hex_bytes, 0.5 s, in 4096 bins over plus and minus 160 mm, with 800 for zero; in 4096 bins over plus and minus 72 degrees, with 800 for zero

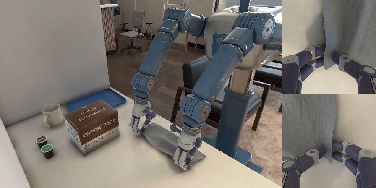R -16 572 683, -7 100 -6, -75 -9 -66, 9, tips 0 -13 143, 12 13 145, -12 13 145. L 149 571 496, -5 100 -4, 75 6 66, 9, tips 0 13 143, 12 -13 145, -12 -13 145. Camera 595, -1 49 87, 100 3 0

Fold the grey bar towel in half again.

7FE7FA7FB800800800B938007F17F68008227FD80080A7F8803808805800800800BB480080F80C8007F480C8007F780B
